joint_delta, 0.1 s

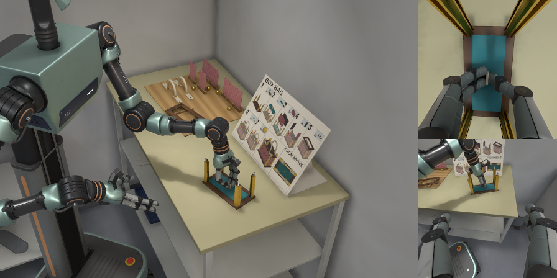R joints -21 46 137 70 -48 60, 411 -153 216, 50 71 -50, 82 -58 0, 126, tips 0 -75 146, 12 74 147, -12 74 147. L joints 25 -7 77 -2 -87 62, 604 162 34, 24 -9 -97, -49 -87 -5, 0, tips 0 9 145, 12 -8 146, -12 -8 146. Torso joints 804. Base. Camera 952 -1058 1251, -26 74 -62, 94 34 1

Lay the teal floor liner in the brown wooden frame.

L500500498500501500504t500503500i500497500m500497500 B500500500
